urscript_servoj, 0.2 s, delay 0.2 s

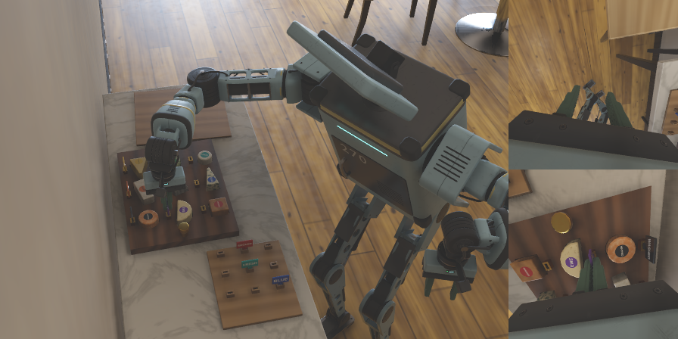R joints 105 53 -81 86 -96 91 -27, 554 -361 76, 0 0 -100, 86 -51 0, 3. L joints -27 92 67 132 102 -101 -98, 328 392 182, 0 0 -100, 59 -81 0, 48. Torso joints 427. Base. Camera 1306 750 1441, -52 -52 -68, -72 70 1
servoj([1.8377, 0.9280, -1.4146, 1.5051, -1.6707, 1.5956, -0.4712]) # right
rq_move(248) # right
servoj([-0.4649, 1.6060, 1.1688, 2.3096, 1.7750, -1.7615, -1.7181]) # left
rq_move(144) # left
set_torso([0.427])
set_base([0.000, 0.000, 0.0000])

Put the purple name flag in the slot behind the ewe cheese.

servoj([1.8145, 0.9258, -1.4206, 1.5022, -1.6835, 1.5699, -0.4716]) # right
rq_move(255) # right
servoj([-0.4649, 1.6051, 1.1687, 2.3093, 1.7747, -1.7616, -1.7191]) # left
set_base([0.000, 0.000, 0.0001])
